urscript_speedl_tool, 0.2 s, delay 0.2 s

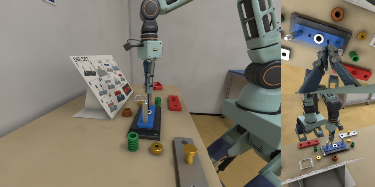R 32 140 507, 0 100 0, -39 0 92, 4. Base. Camera 272, 0 30 95, 100 1 0

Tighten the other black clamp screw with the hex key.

speedl(in_tool([0.001, 0.003, 0.000, 0.01, -0.01, 2.22]), a=5)
rq_move(255)
set_base([0.000, 0.000, 0.00])
